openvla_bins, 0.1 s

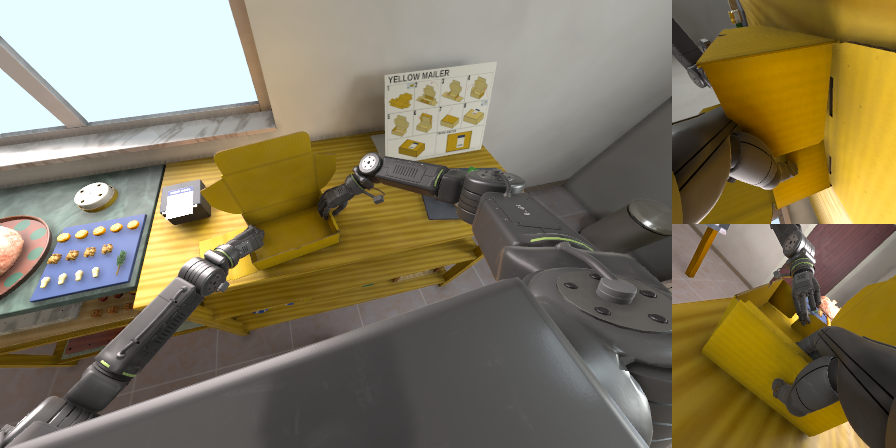R -17 -26 718, -25 59 76, -89 17 -43, 3, tips 14 38 99, 18 53 104, 4 54 104, -10 54 102, -23 57 92. L -250 27 676, -25 -43 87, -96 26 -14, 0, tips 11 -32 104, 20 -44 106, 7 -42 103, -9 -36 47, -18 -35 42. Base. Head -17 58. Camera 632, 0 -53 -85

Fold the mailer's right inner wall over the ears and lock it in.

128 130 130 129 128 128 1 128 126 129 128 130 128 128 129 128 128 128 128 128 128 128 128 128 128 128 128 128 0 128 128 128 128 128 128 128 128 128 128 128 128 128 128 128 128 128 128 128 128
